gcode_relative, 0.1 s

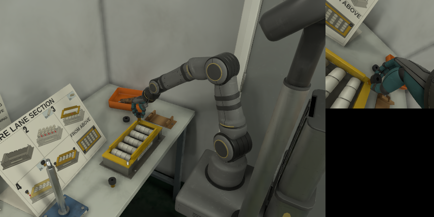R 513 -97 855, -1 0 -100, 99 -16 -1, 21, tips 11 20 104, 20 54 105, 5 54 105. Base. Camera -45 705 1582, 39 -72 -58, -87 -49 3

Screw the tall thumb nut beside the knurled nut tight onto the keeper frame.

G91 G1 X0.4 Y0.2 Z-0.2 A0.1 B0.0 C-7.2 S6.7
